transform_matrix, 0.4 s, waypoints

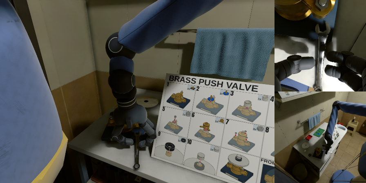R 538 -69 831, 15 -6 -99, 34 -93 11, 19, tips 0 -21 158, 15 20 160, -15 20 160. Camera 70 -281 1276, 84 36 -42, 37 -93 -4
matrix: 0.927 0.344 0.152 0.538 0.356 -0.932 -0.063 -0.069 0.120 0.112 -0.986 0.831; gripper: 0.019; thumb: 0.000 -0.021 0.158; index: 0.015 0.020 0.160; middle: -0.015 0.020 0.160

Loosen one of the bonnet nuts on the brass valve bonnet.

matrix: 0.927 0.343 0.153 0.541 0.355 -0.933 -0.058 -0.070 0.123 0.108 -0.987 0.815; gripper: 0.018; thumb: 0.000 -0.021 0.159
